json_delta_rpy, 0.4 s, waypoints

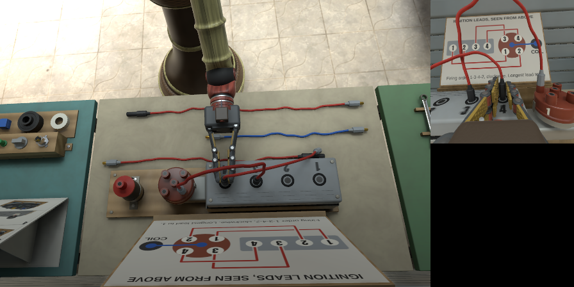R 874 -103 149, 96 -29 -4, -29 -96 -1, 17. Camera 1055 -133 882, -34 4 -94, 31 95 -7

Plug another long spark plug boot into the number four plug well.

{"arm": {"position": {"x": 0.4, "y": 0.1, "z": -13.6}, "rotation": {"roll": 0.7, "pitch": 2.2, "yaw": 0.2}, "grip": 0.00}}
